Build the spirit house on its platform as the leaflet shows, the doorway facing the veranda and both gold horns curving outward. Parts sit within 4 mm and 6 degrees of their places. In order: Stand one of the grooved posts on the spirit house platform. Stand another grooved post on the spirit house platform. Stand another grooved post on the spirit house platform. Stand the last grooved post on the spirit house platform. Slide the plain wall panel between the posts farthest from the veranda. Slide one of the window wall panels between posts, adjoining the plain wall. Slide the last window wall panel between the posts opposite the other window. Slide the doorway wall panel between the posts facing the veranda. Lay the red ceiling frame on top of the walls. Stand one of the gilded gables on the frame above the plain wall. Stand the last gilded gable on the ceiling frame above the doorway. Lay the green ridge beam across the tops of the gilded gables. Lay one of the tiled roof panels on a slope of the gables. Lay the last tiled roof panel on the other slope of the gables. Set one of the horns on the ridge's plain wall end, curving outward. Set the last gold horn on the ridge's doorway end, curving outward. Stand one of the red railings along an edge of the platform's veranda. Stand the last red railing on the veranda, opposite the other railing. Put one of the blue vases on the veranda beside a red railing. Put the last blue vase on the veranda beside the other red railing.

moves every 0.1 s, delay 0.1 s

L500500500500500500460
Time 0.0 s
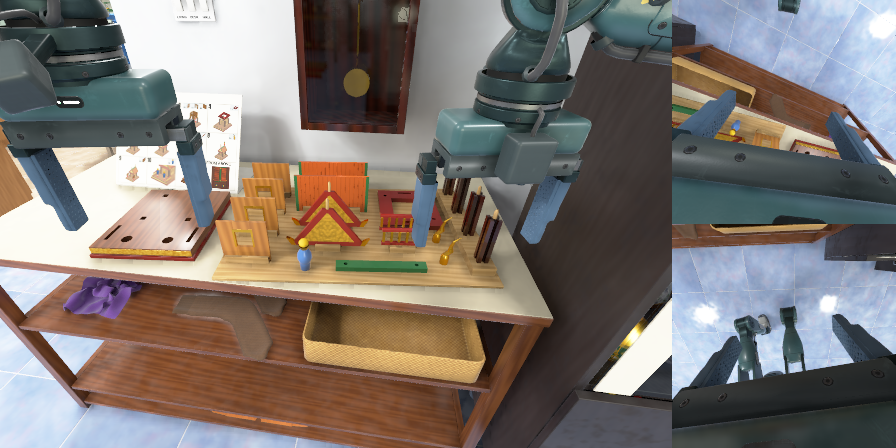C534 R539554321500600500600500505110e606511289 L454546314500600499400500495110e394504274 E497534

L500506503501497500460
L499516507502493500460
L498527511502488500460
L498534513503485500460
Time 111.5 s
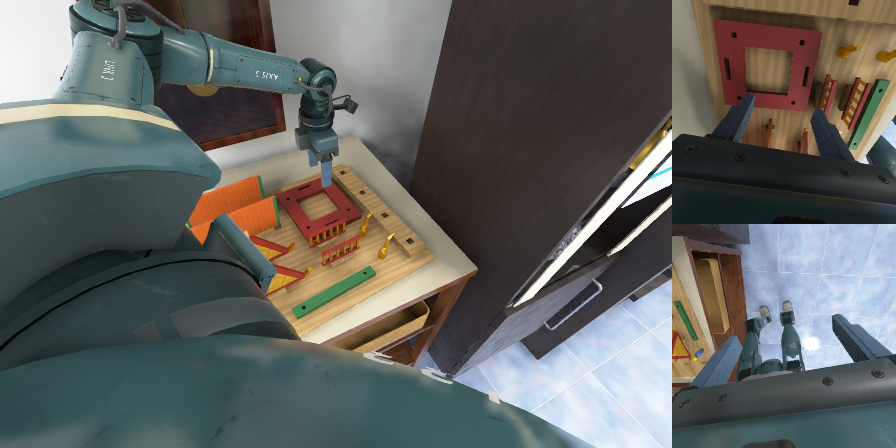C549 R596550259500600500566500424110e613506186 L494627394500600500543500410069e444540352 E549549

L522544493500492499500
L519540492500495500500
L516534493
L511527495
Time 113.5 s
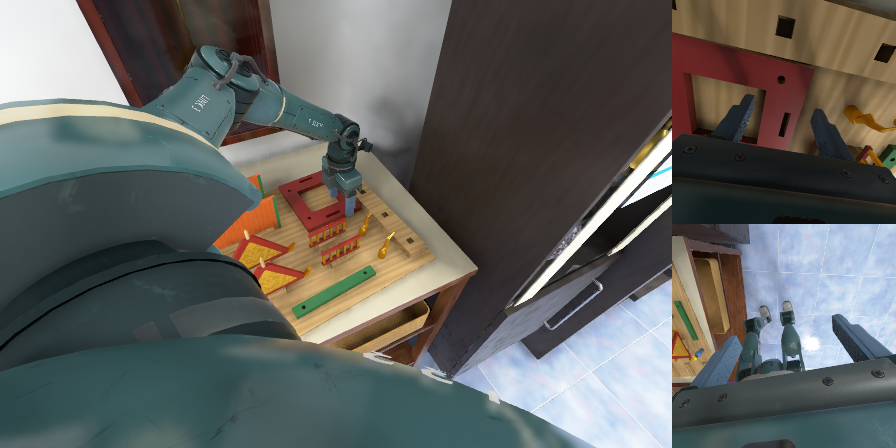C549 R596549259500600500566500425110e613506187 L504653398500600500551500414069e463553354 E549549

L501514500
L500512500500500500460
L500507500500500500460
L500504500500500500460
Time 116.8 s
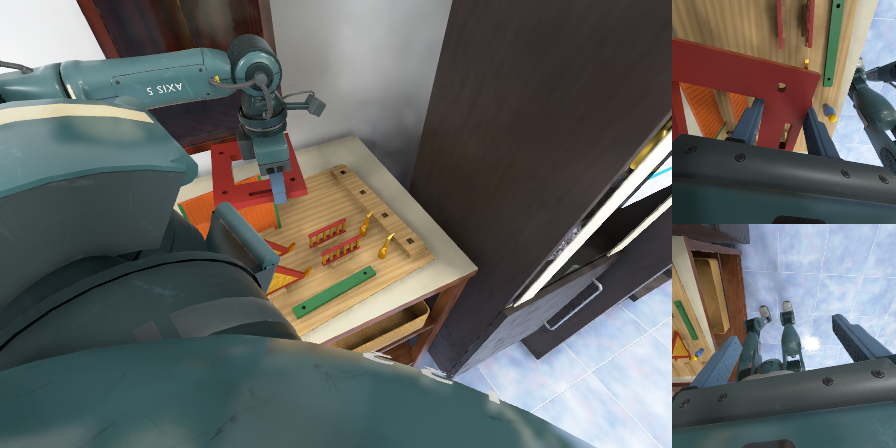C549 R596550259500600500566500425110e613506186 L475602357500600499528499404046e407546326 E549549

hold
B499500501
B495502510
L500500500 B488505527
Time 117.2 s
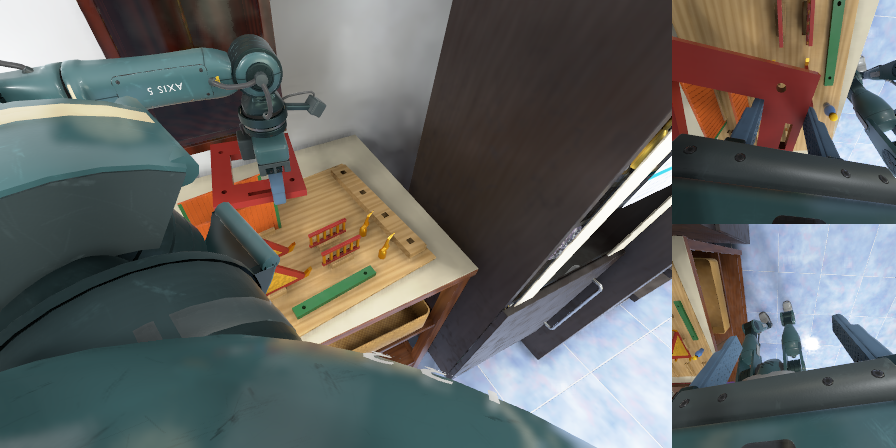C549 R596550259500600500566500425110e613506186 L475602357499600499528500404046e407546326 E549549

B480509546
B474511558
B472512562
B474511558
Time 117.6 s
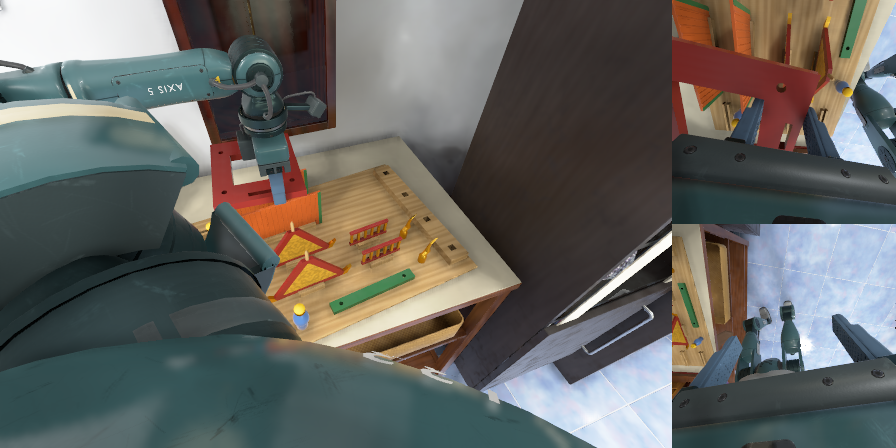C549 R596550259500600500566500425110e614506186 L475602357500600499528499404046e407546326 E549549

B479508548
B486505531
B494503515
B495504514
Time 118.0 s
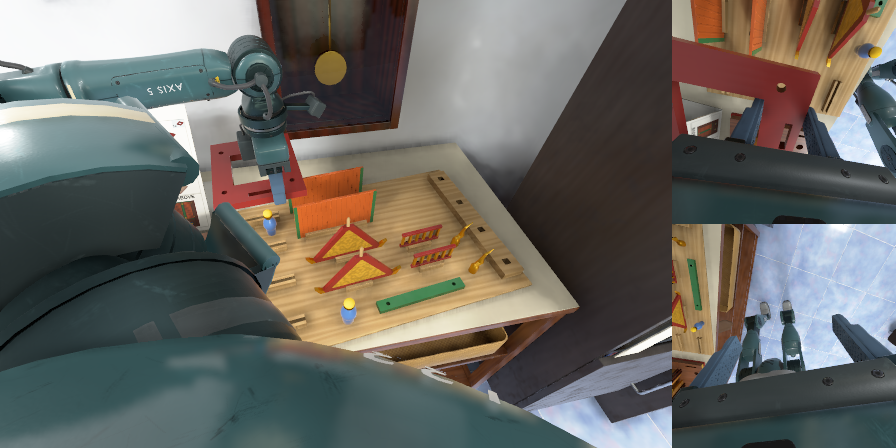C549 R597550259500600500566500424110e614506187 L475602357500600500528500404046e408546326 E549549

B490509529
B482514548
B476518560
B475518563
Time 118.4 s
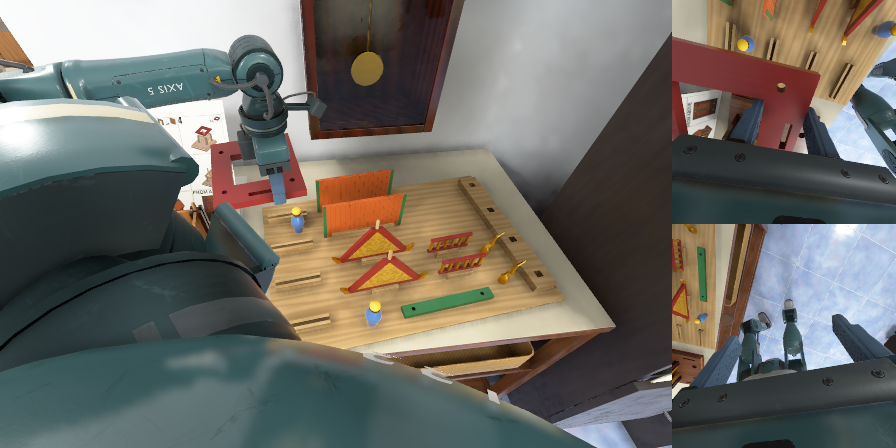C549 R596550259500600500566500425110e613506186 L475602357500600499528500404046e407546326 E549549

B478517557
B483513544
B490507525
hold
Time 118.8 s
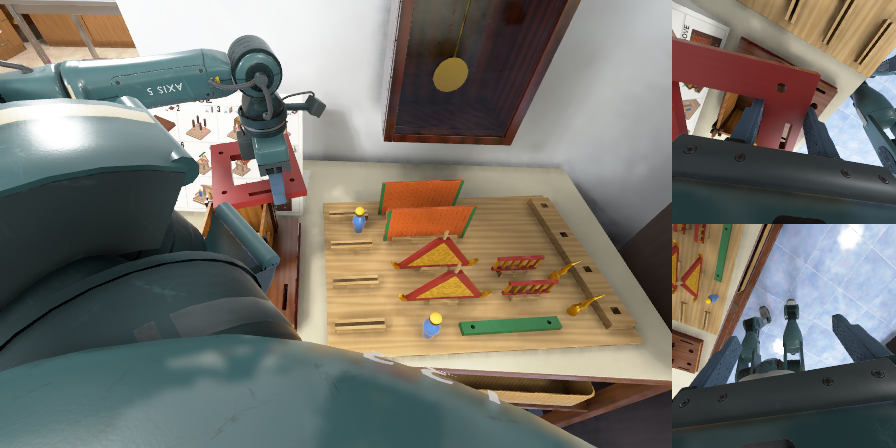C549 R597550259500600500566500425110e614506186 L475602357500600499528499404046e408546325 E549549

hold
hold
hold
hold
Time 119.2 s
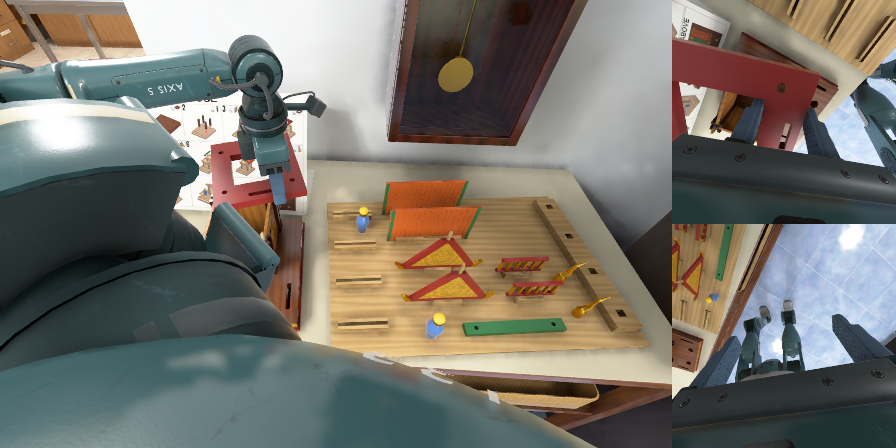C549 R596550259500600500566500425110e613506186 L475602357500600499528500404046e407546326 E549549

hold
hold
hold
hold
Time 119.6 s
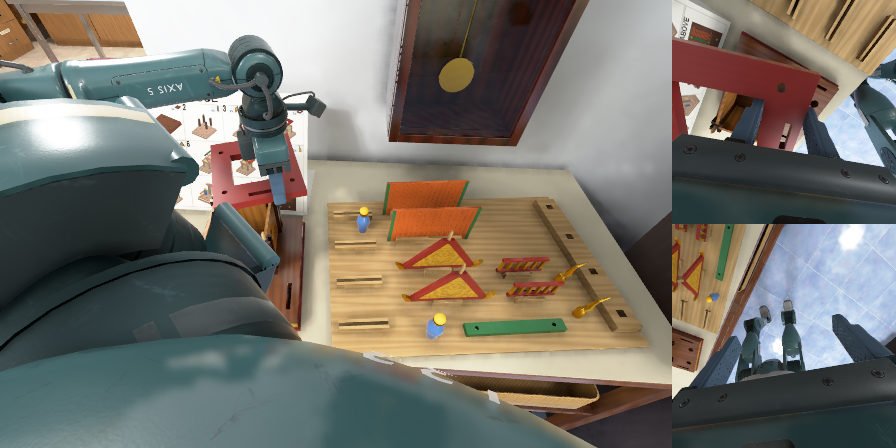C549 R596550259500600500566500425110e613506186 L475602357500600499528500404046e407546326 E549549

L493505495500503500500
L485511489501507500500
L478516484501509500500
L476517483501510501500
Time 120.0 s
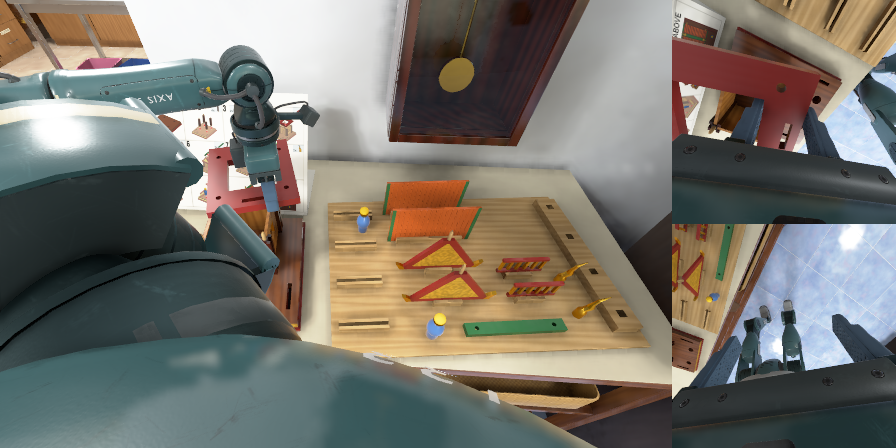C549 R596550259500600500566500425110e613506186 L469606353500600500520500402046e403547320 E549549

L477517484500510501500e485506473
L479515485500510500500
L483512487500508500500
L486511490500506501500
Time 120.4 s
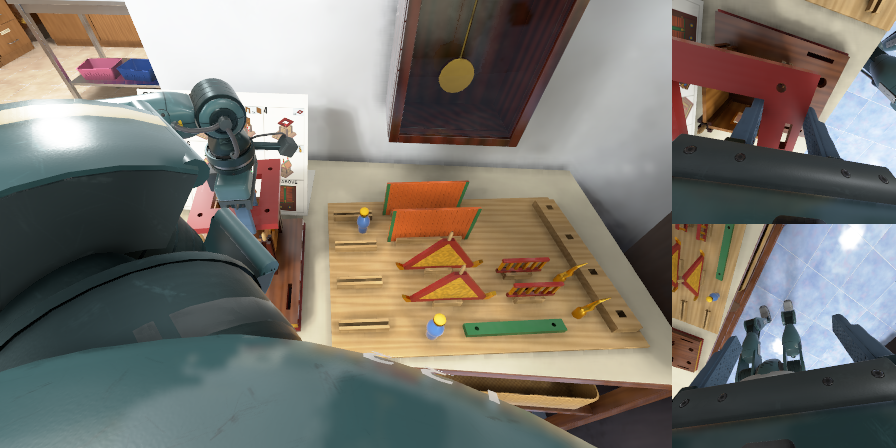C549 R596550259500600500566500425110e613506186 L461613346500600500506500400046e397549309 E549549

L492511495
L496512498
L499508499501500500500
hold
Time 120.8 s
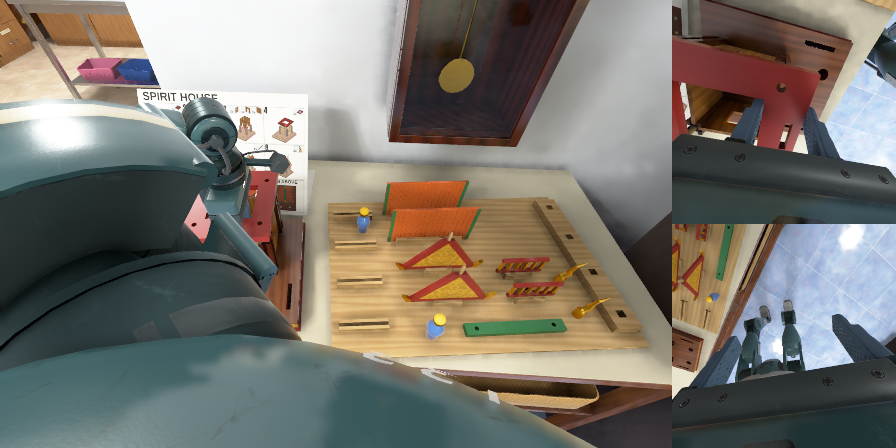C549 R596550259500600500566500425110e613506186 L459617345500600500503500400046e396548307 E549549

hold
hold
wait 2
L501501501
L501503502500501500500
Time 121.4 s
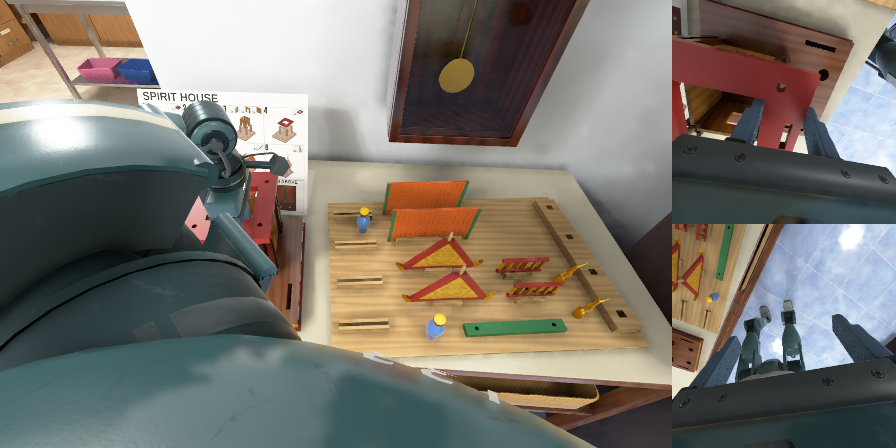C549 R596550259500600500566500425110e613506186 L459618345500600500503500400046e396548307 E549549

L501504503
L500505502
L500505500500500500500
L500505500
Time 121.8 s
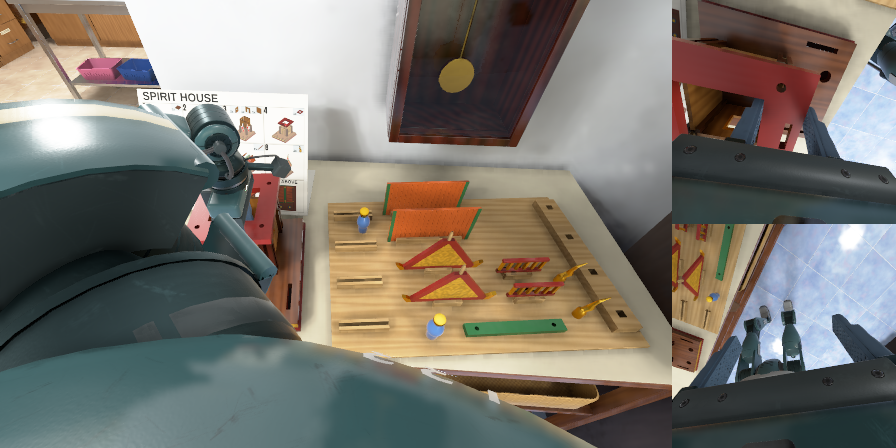C549 R596550259500600500566500425110e613506186 L459620345500600499502499400046e397548308 E549549

L500505500
L500505500e501503501
L500506500
L500505500
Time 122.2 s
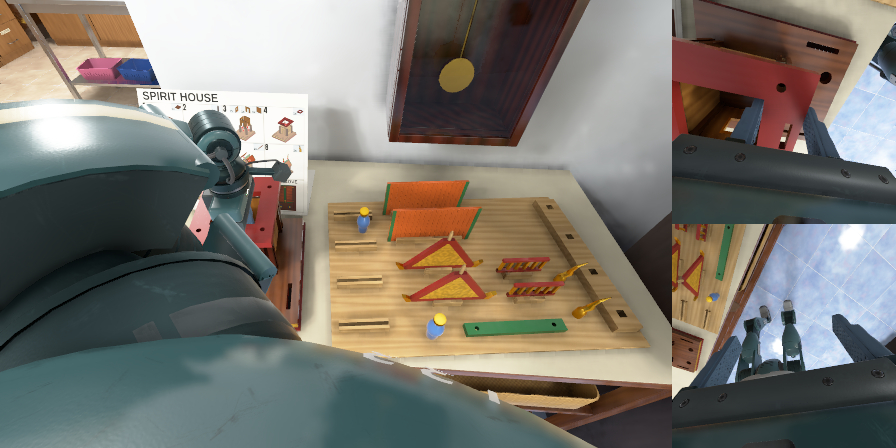C549 R596550259500600500566500425110e613506186 L459622345500600499502499400046e397548309 E549549

L500505500
L500505500
L500506500
L500505500
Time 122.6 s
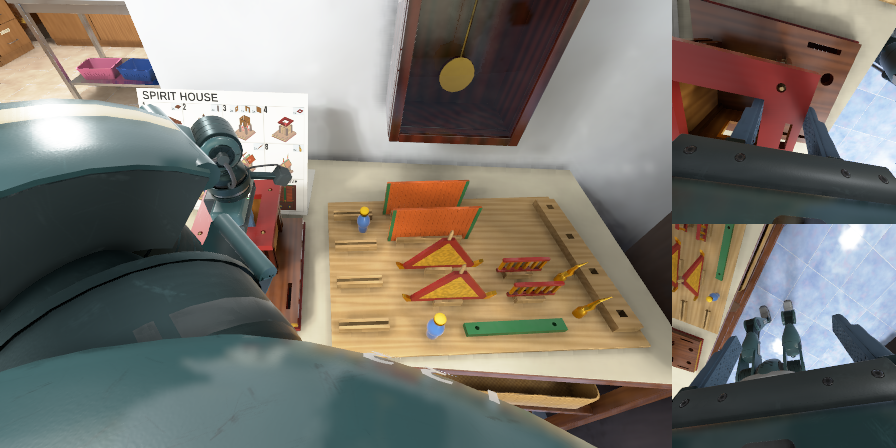C549 R596549259500600500566500425110e613506186 L459624345500600499502499400046e397548310 E549549

L500503500
hold
hold
L500501500500500500515
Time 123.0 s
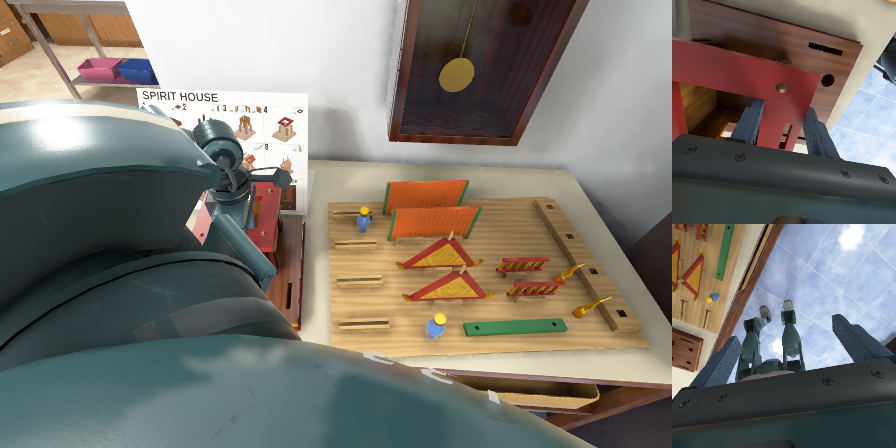C549 R596550259500600500566500425110e613506187 L459625346500600500502500400046e398547310 E549549

hold
hold
hold
L500495500
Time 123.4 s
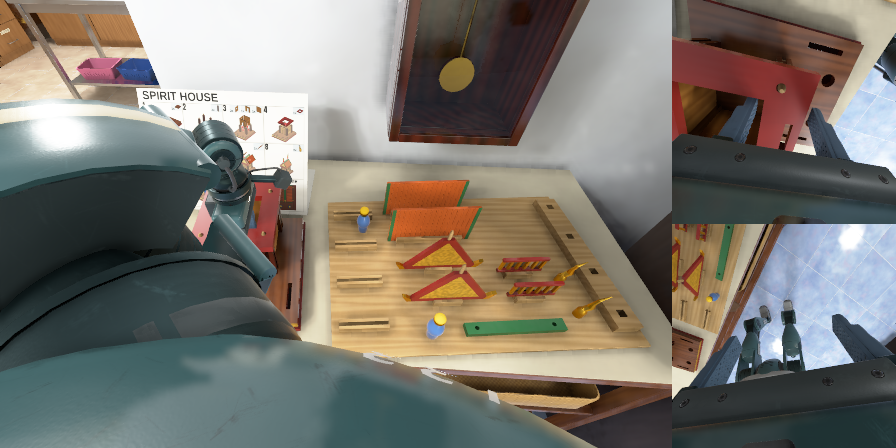C549 R596550259500600500566500425110e613506187 L459625345500600500502500400061e398547310 E549549

L501486500
L504481500500500500469
L510480499e502503503
L520482498
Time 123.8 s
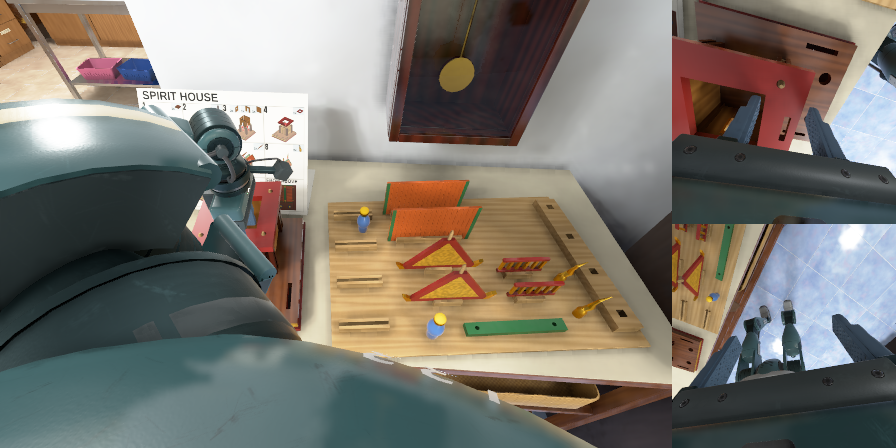C549 R596550259500600500566500425110e613506187 L461618345500600500502500400046e397548310 E549549

L530483496
L541484495
L551485493
L558487493
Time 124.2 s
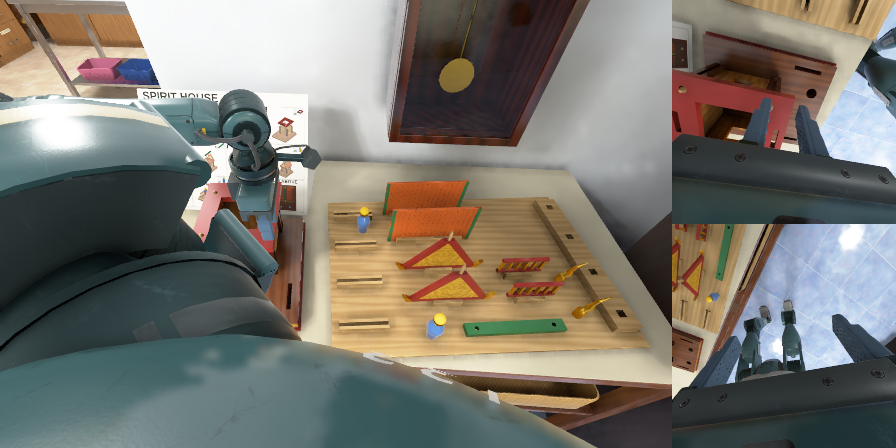C549 R596550259500600500566500425110e613506187 L477612343500600500502500400030e406546324 E549549

L563488492499499500500
L565490491
L566493491500499499500
L565496490e571480535
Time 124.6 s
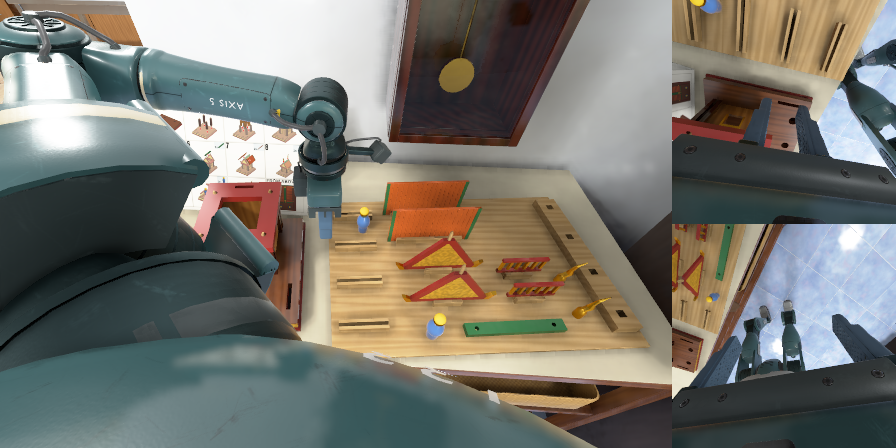C549 R596550259500600500566500425110e613506186 L503608340499600499504499400030e430538346 E549549

L565499491e573482527
L565501492e573486519
L565504490
L562507491
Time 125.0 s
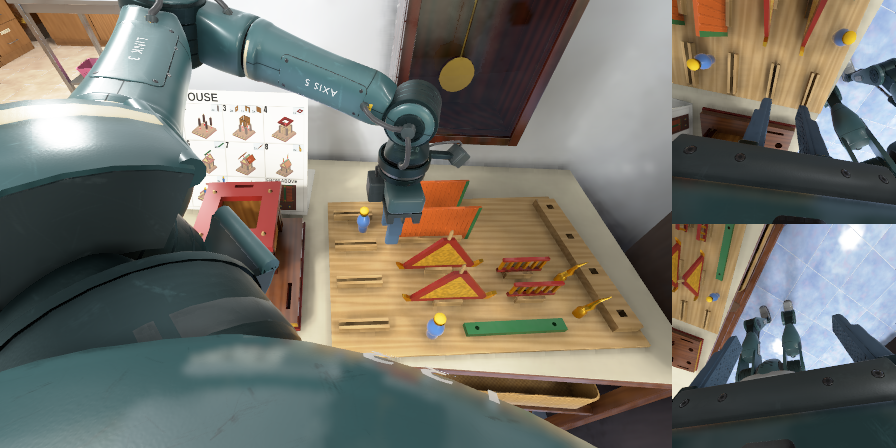C549 R596550259500600500566500425110e613506187 L530608337499600499504499400030e461532355 E549549

L557508492
L550510493
L543511494
L533513496
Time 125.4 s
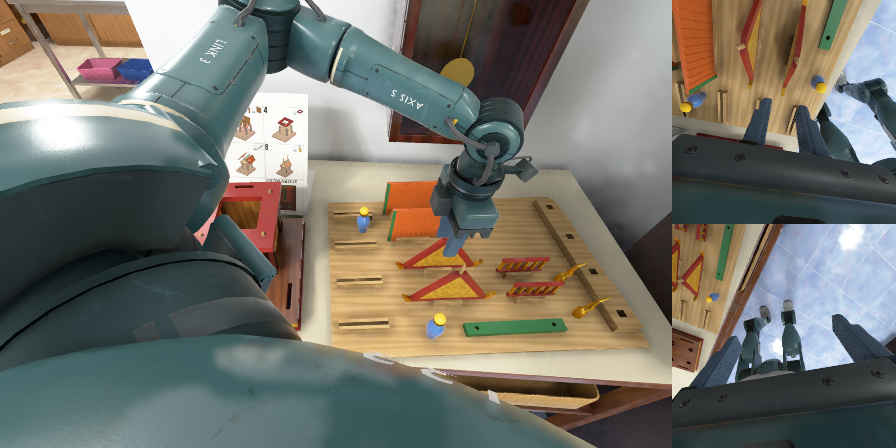C549 R596550259500600500566500425110e613506187 L551612334499600499504499400030e484534354 E549549

L524515498500500499500
L515517499
L507518500
L502515500
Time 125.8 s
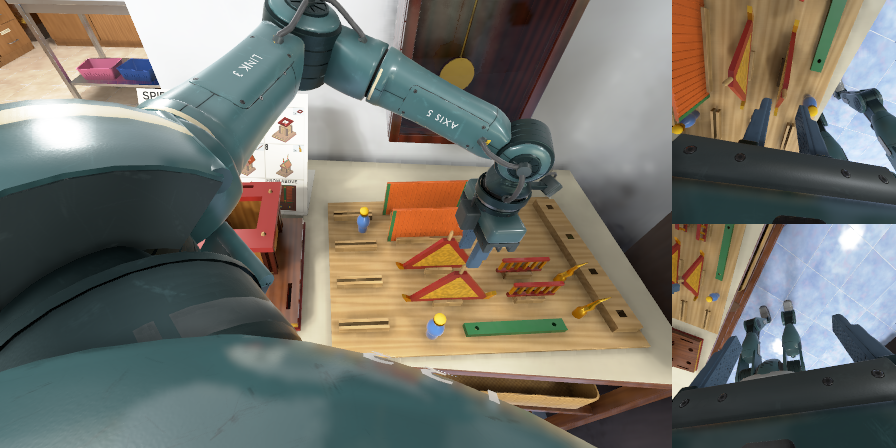C549 R596550259500600500566500425110e613506187 L559619333500600499504499400030e491538352 E549549

hold
L500502500
hold
hold
L500508500
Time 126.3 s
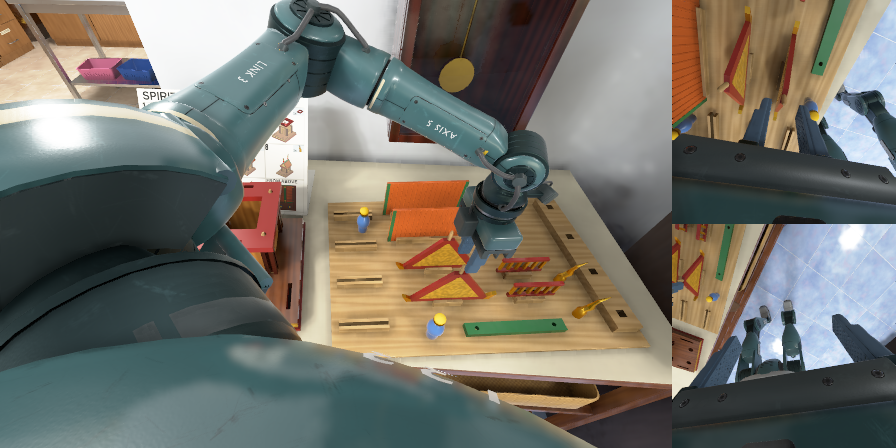C549 R596550259500600500566500425110e613506187 L559621333500600499504499400030e492539352 E549549

L500516500500500501500e506506498
L500525500e508509497
L500528500
L499530500
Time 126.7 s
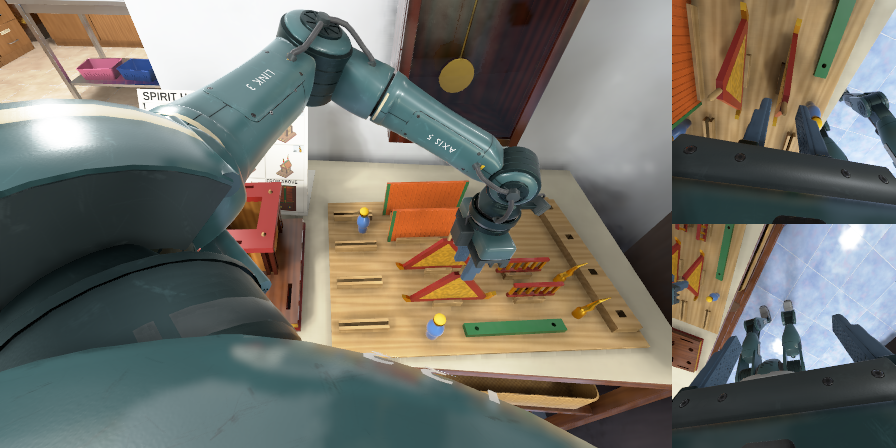C549 R596550259500600500566500425110e613506186 L559631333499600499504499400030e494544351 E549549

L500528500
L500522500
L500517499500500499470
L500510500
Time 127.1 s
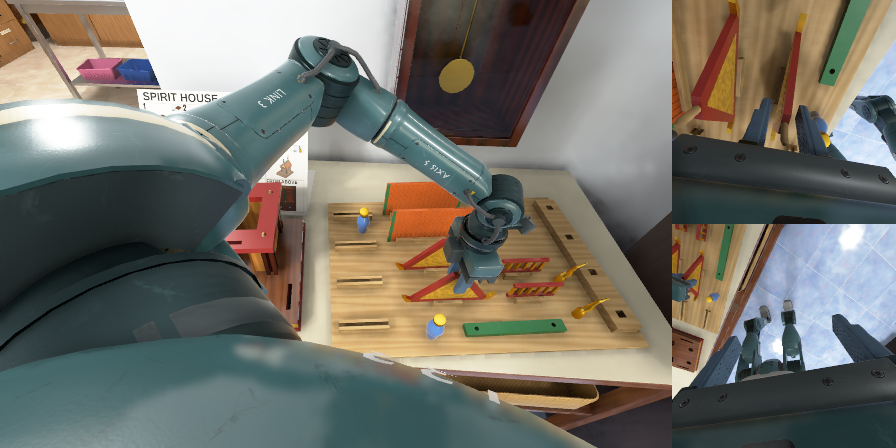C549 R596550259500600500566500425110e613506186 L559640333499600499504499400030e496549350 E549549

L500504500
L500501500
hold
hold
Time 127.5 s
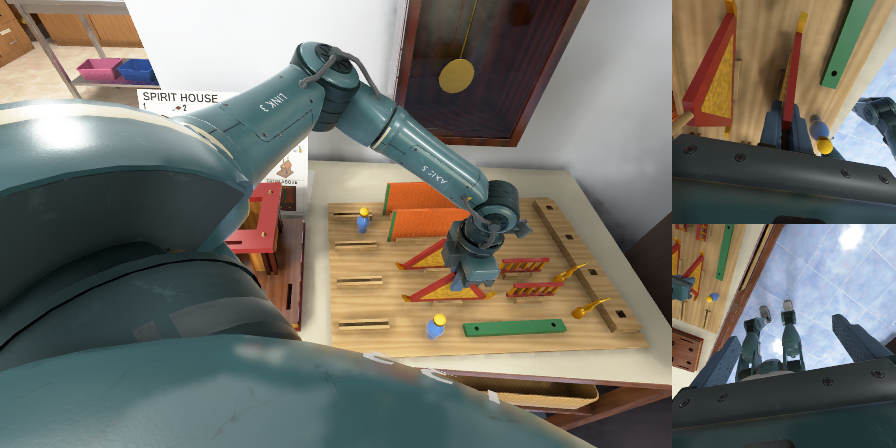C549 R596550259500600500566500425110e613506186 L559641333500600499504499400007e496550350 E549549

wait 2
L500493500
L500485500
L499477501
L495474502
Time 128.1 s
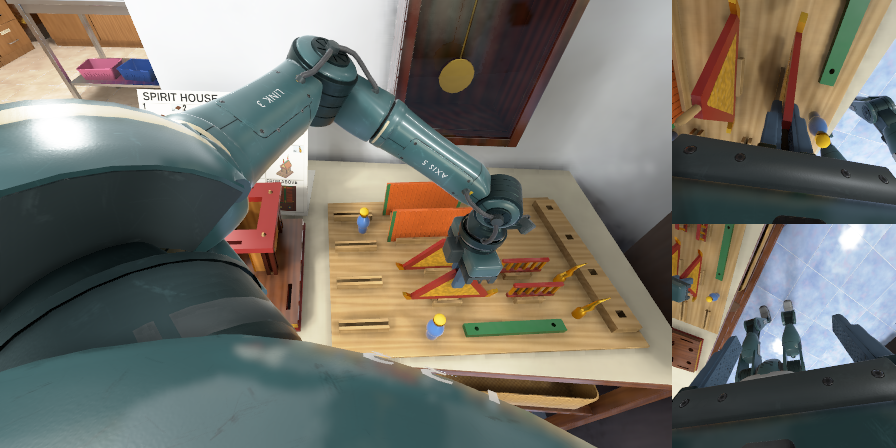C549 R596550259500600500566500425110e613506186 L558636333500600499504499400007e494547350 E549549

L487473507
L479474510
L468473515500500501500
L460471519e456480508
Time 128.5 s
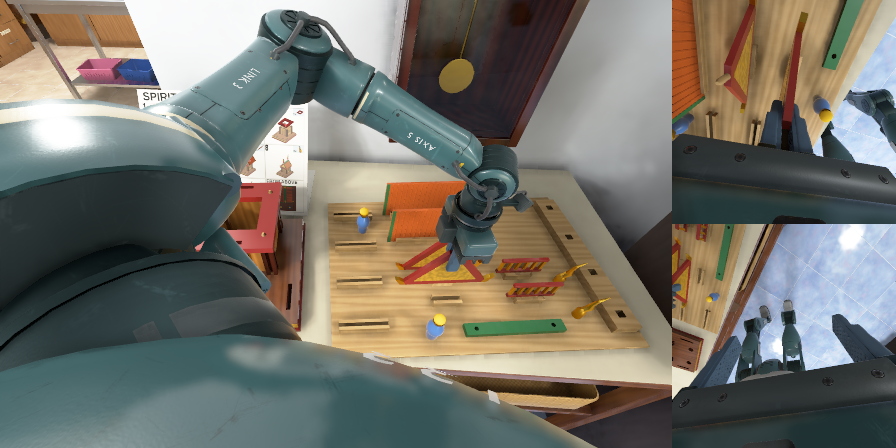C549 R596550259500600500566500425110e613506186 L550625337500600500504500400007e484540354 E549549

L453469522
L448469524
L445469525
L445471525
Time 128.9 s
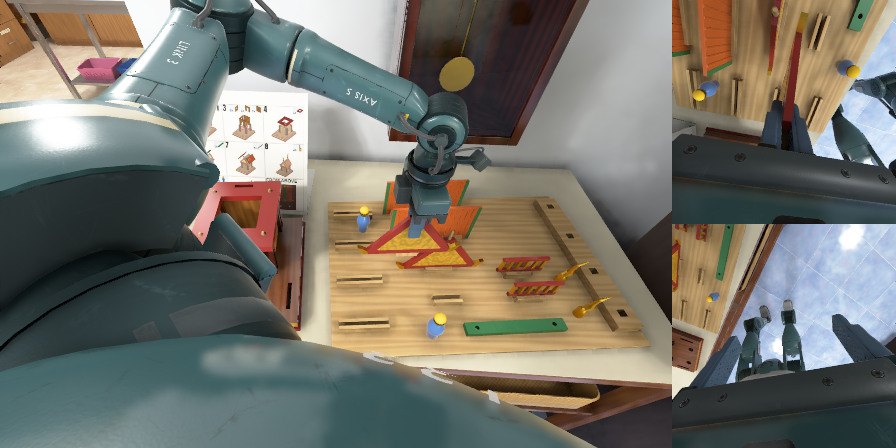C549 R596549259500600500566500425110e613506186 L529611346500600499504499400007e459534355 E549549

L445473526
L444475526
L442477527
L441480527
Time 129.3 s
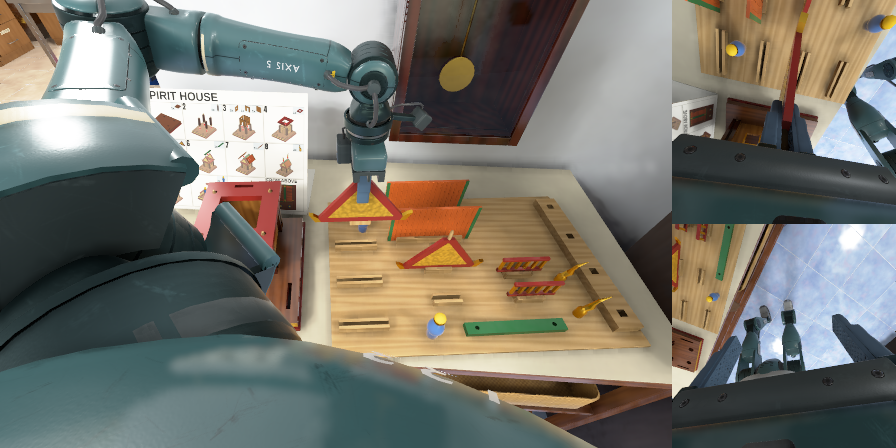C549 R596549259500600500566500425110e613506186 L506600356500600499504499400007e433536347 E549549

L440484528501500501500
L440487528
L440489528
L440491528500501501500
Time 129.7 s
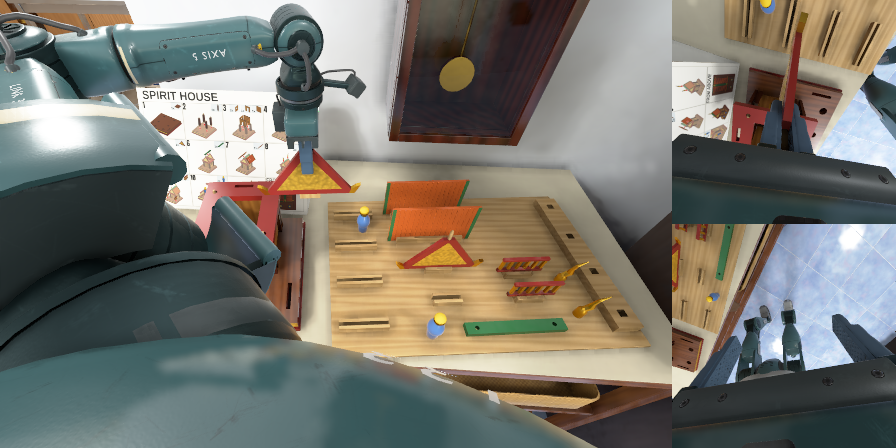C549 R596549259500600500566500425110e613506186 L482594367500600500504500400007e415542335 E549549

L443494526e479516476
L448497524
L455500521
L461503518
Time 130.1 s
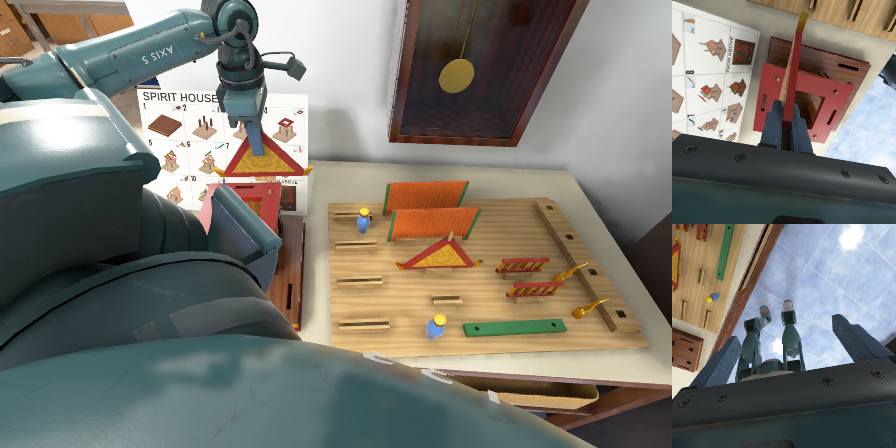C549 R596550259500600500566500425110e613506186 L460594377500600500503500400007e407549326 E549549

L471506514
L479511510
L488515506
L495516503
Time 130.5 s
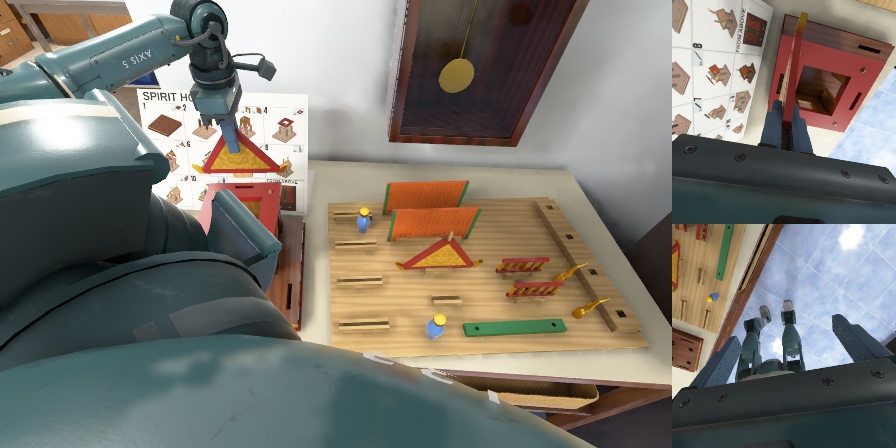C549 R596550259500600500566500425110e613506186 L451598381500600500503500400007e405549323 E549549

L499511501
L500504500
hold
hold
hold
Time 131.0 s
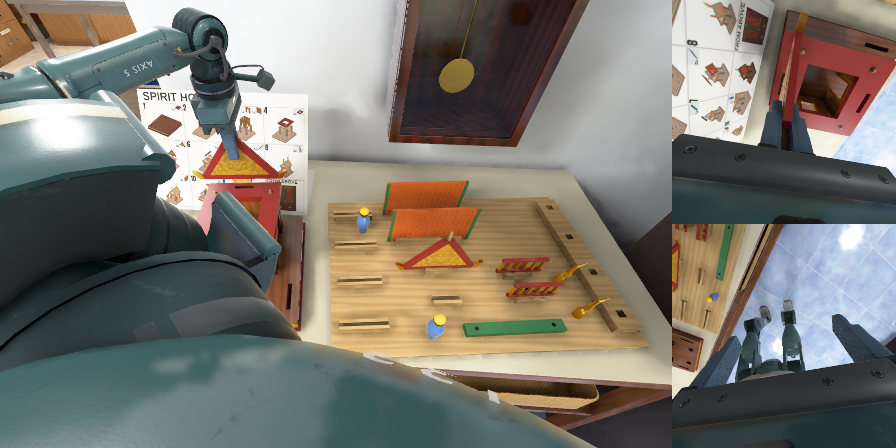C549 R596550259500600500566500425110e613506186 L451601381500600500503500400007e405549323 E549549

L500502501
L499504501
L499505502499500500500
L499506502
L500506501
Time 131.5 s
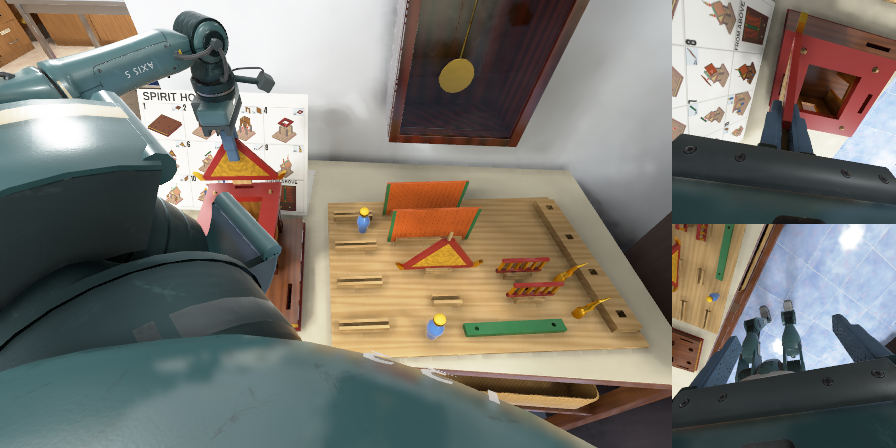C549 R596550259500600500566500425110e613506186 L450602382500600499503499400007e406549323 E549549

L499506500
L500505500
L500506500
L500506500e501503501
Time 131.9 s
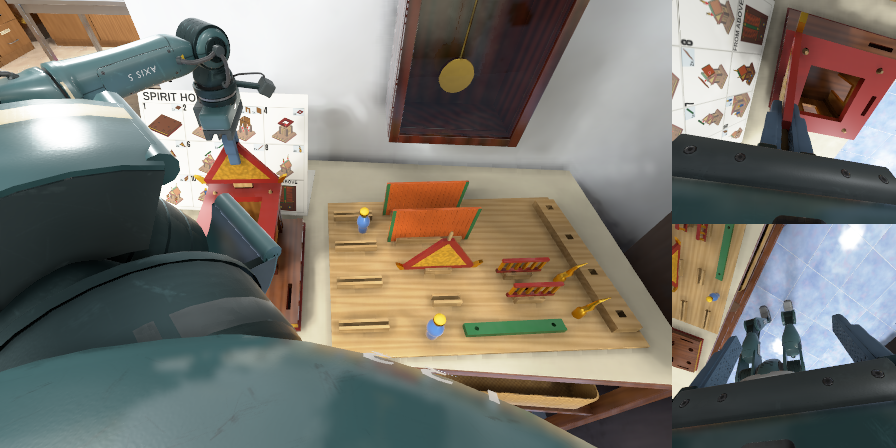C549 R596550259500600500566500425110e613506186 L450605382500600499503499400007e406549323 E549549

L500506500e501503501
L500505500e500502500
L500505500
L500504500
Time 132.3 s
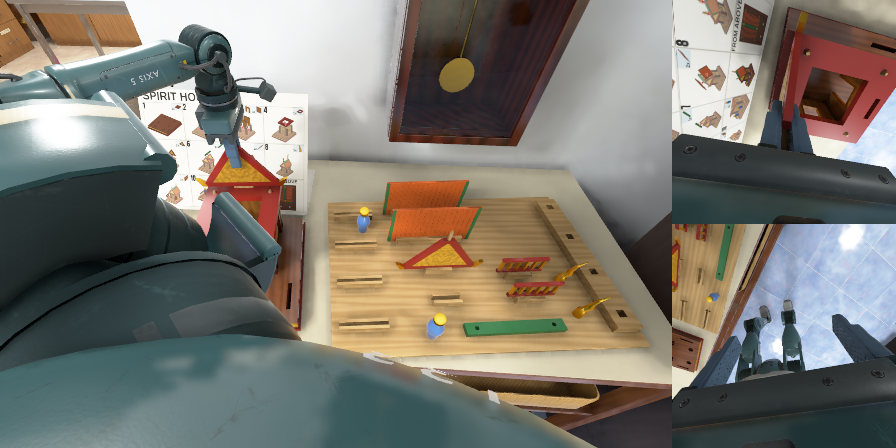C549 R596550259500600500566500425110e613506186 L450607382500600499503499400007e406549323 E549549

hold
hold
L500500499500500501515
hold
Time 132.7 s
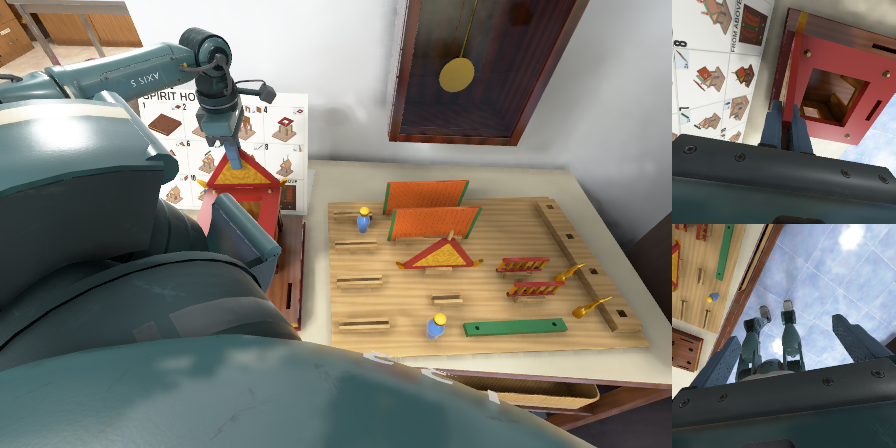C549 R596550259500600500566500425110e613506187 L450607382500600499503499400010e406549323 E549549

hold
hold
L500496501
L500487501
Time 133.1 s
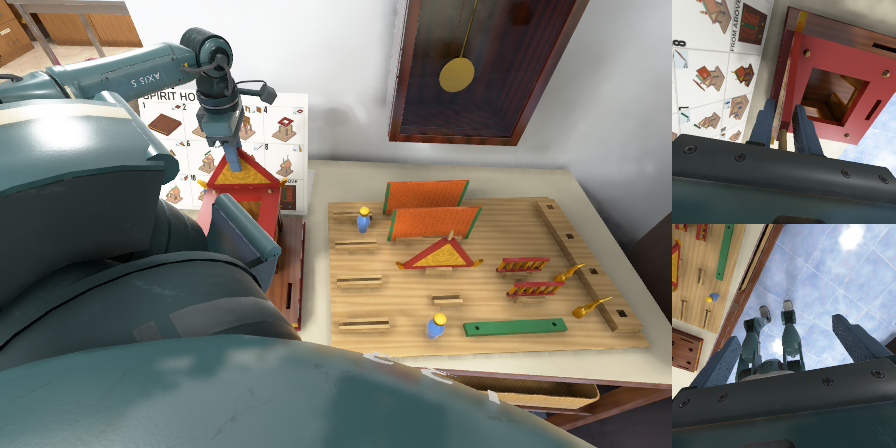C549 R596550259500600500566500425110e613506186 L450607382499600499503499400022e406549323 E549549

L500477500
L500469500
L500468500
L501472500
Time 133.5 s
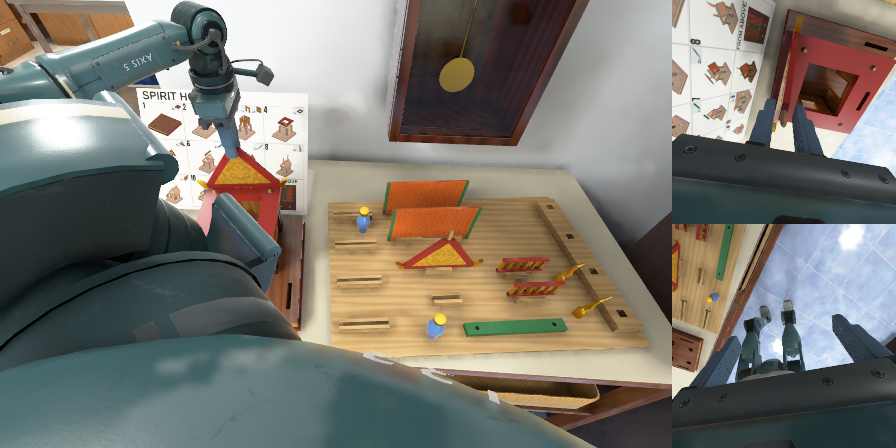C549 R596550259500600500566500425110e613506187 L450595382499600500503500400022e406548324 E549549

L504481499
L509492498e504501505
L517500496
L526505493
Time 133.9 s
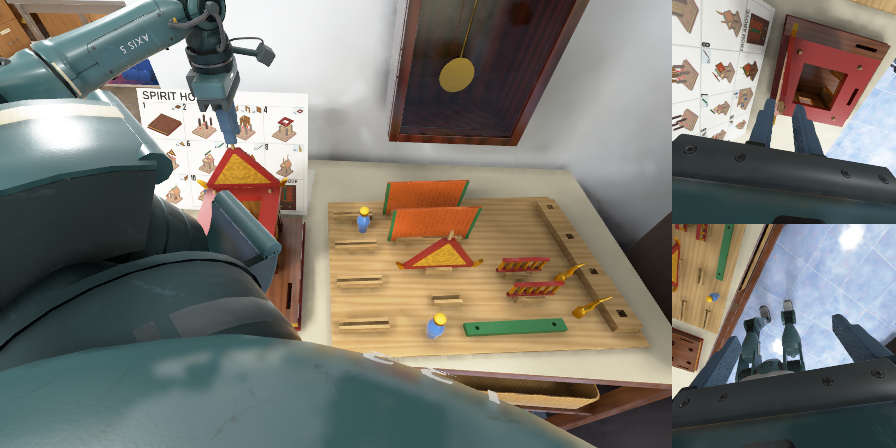C549 R596550259500600500566500425110e613506187 L454591381499600500503500400022e407548326 E549549

L534509490499500500508
L543512488
L550514486
L557515484501500499500
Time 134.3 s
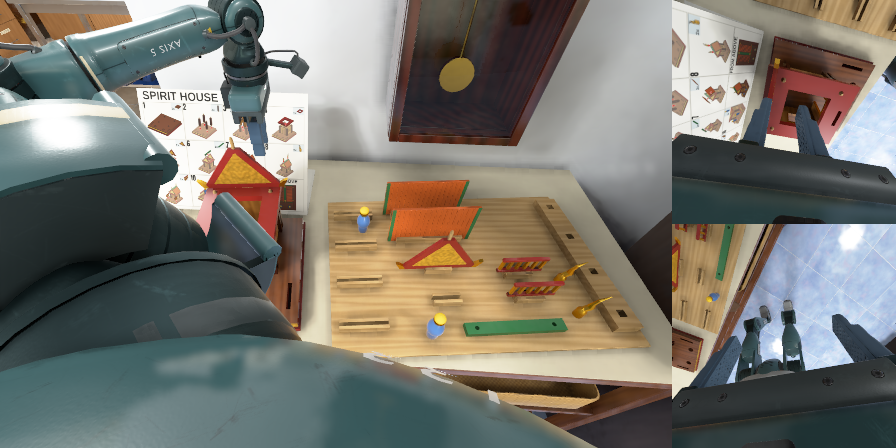C549 R596549259500600500566500425110e613506187 L471595377499600499503499400030e413544332 E549549

L561515483
L562515482
L562516482e543484528
L562516482e550484528
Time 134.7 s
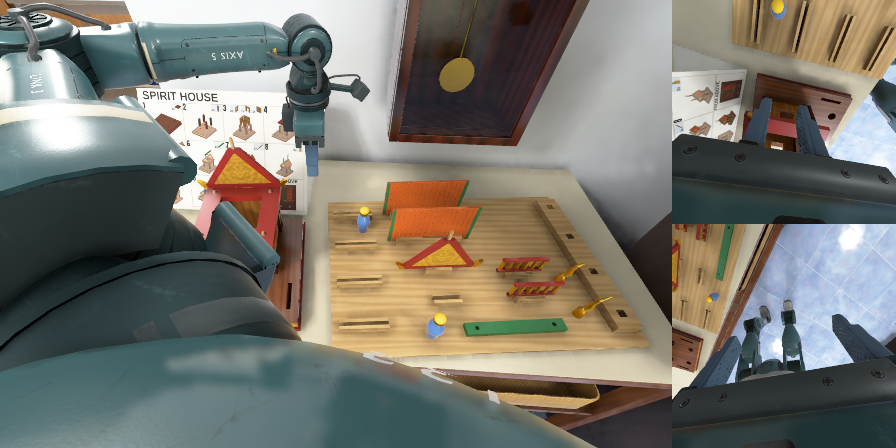C549 R596550259500600500566500425110e613506187 L496602369499600499503499400030e428538344 E549549

L562515483e554485525
L562516482e557488521
L562516482
L562516483
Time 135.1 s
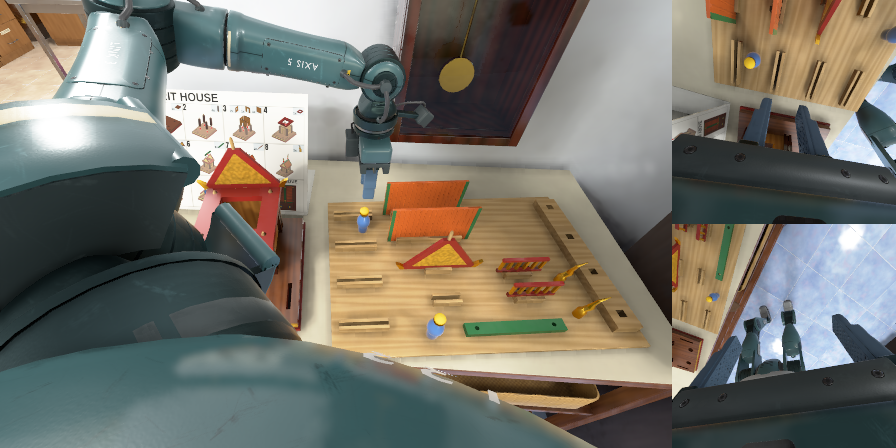C549 R596550259500600500566500425110e613506187 L522609362499600499503499400030e452533353 E549549

L560515484
L555513485
L549512486
L543510488
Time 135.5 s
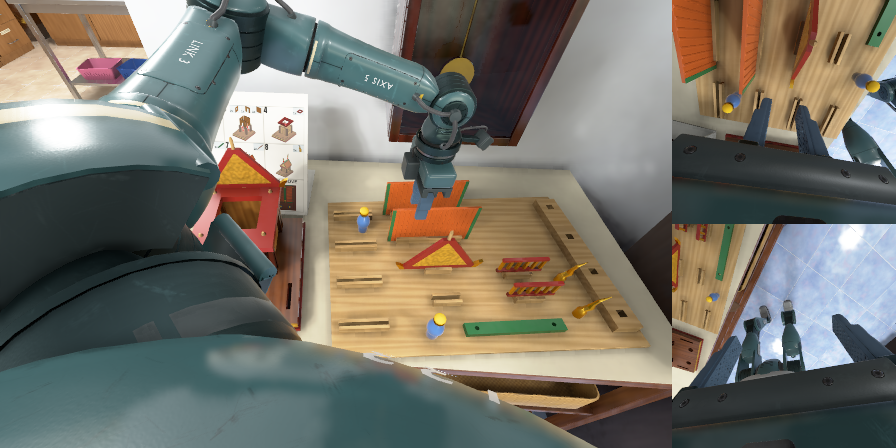C549 R596550259500600500566500425110e613506187 L545615356498600499503499400030e475535355 E549549

L535509490
L528506493500499499500
L519507495
L511510497
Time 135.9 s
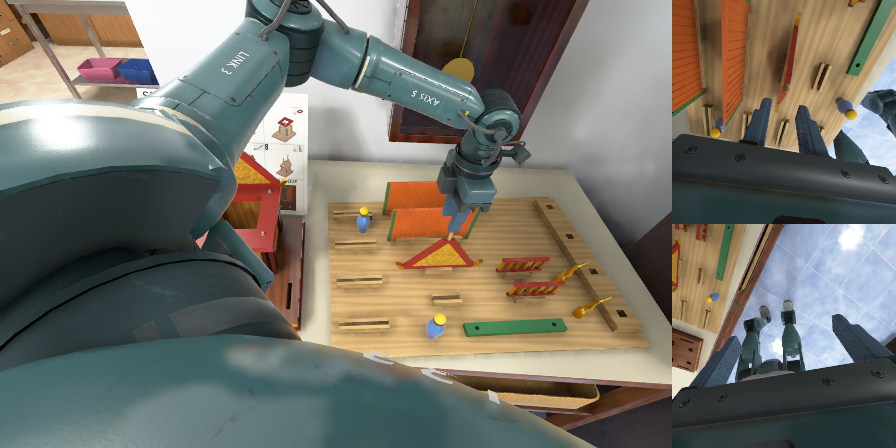C549 R596550259500600500566500425110e613506187 L557618352499600499504499400030e487537353 E549549

L504512499
hold
hold
hold
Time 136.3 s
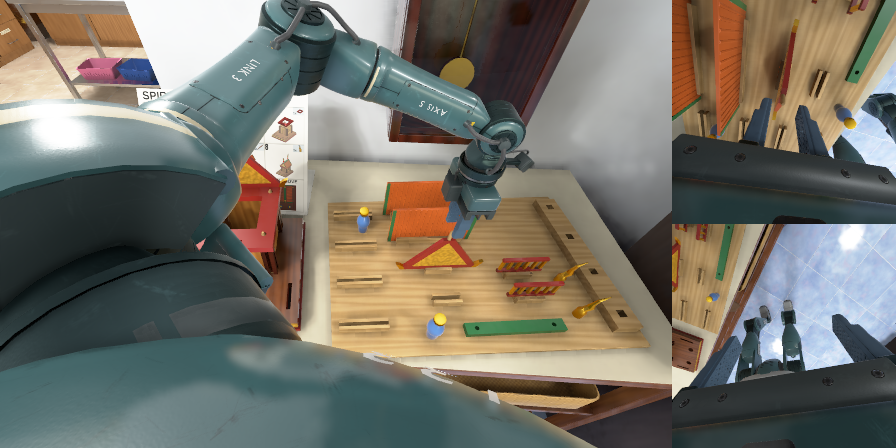C549 R596550259500600500566500425110e613506187 L558621352499600499504499400030e489539353 E549549

L500507501
L501516501
L501525501500501500500e506510498
L501529501e508511497
L499529500
